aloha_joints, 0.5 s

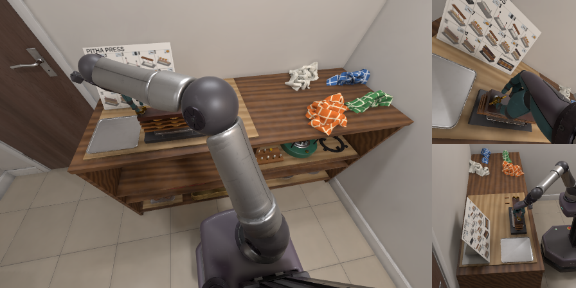R joints -34 36 17 61 -45 70 70, 575 364 186, 0 0 -100, 97 -24 0, 14, tips 15 27 124, 15 67 126, 6 43 75, -10 40 66, -22 39 59. Torso joints 542. Base. Camera 15 142 600, 60 -11 -80, -17 -99 0
[-0.586, 0.620, 0.305, 1.057, -0.785, 1.220, 1.226, 0.14, 0.015, 0.027, 0.124, 0.015, 0.067, 0.126, 0.006, 0.043, 0.075, -0.010, 0.040, 0.066, -0.022, 0.039, 0.059, 0.542, 0.000, 0.000, 0.000]

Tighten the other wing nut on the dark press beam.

[-0.653, 0.683, 0.244, 0.992, -0.793, 1.335, 1.399, 0.09, 0.015, 0.029, 0.124, 0.015, 0.065, 0.126, 0.006, 0.044, 0.075, -0.010, 0.040, 0.066, -0.021, 0.039, 0.059, 0.542, 0.000, 0.000, 0.000]
